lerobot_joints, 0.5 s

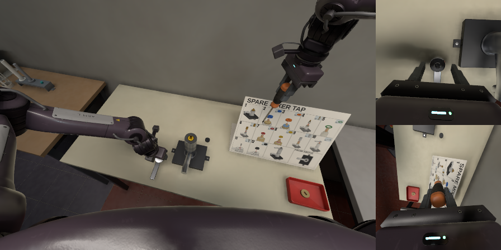R joints 144 42 -145 96 -73 35 -141, 500 -323 383, 0 0 -100, 100 2 0, 29. L joints 85 37 -126 107 -44 -24 -44, 420 143 52, 20 -6 -98, -30 -95 0, 66. Torso joints 854. Base. Head 0 55. Camera 129 -1 734, 57 0 -82, 0 -100 0
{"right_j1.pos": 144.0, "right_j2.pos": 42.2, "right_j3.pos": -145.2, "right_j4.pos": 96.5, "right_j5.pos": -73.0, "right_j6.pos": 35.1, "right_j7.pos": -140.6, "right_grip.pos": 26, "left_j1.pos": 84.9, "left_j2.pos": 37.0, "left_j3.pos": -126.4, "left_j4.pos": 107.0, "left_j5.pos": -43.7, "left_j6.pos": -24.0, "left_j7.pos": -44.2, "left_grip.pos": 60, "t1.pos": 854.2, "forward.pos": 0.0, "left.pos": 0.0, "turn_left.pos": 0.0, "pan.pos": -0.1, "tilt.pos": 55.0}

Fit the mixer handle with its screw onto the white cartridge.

{"right_j1.pos": 144.0, "right_j2.pos": 42.3, "right_j3.pos": -145.2, "right_j4.pos": 96.5, "right_j5.pos": -72.9, "right_j6.pos": 35.0, "right_j7.pos": -140.6, "right_grip.pos": 0, "left_j1.pos": 78.1, "left_j2.pos": 36.3, "left_j3.pos": -124.2, "left_j4.pos": 101.9, "left_j5.pos": -41.2, "left_j6.pos": -26.1, "left_j7.pos": -48.1, "left_grip.pos": 60, "t1.pos": 855.4, "forward.pos": 0.0, "left.pos": 0.0, "turn_left.pos": 0.0, "pan.pos": -0.1, "tilt.pos": 55.0}
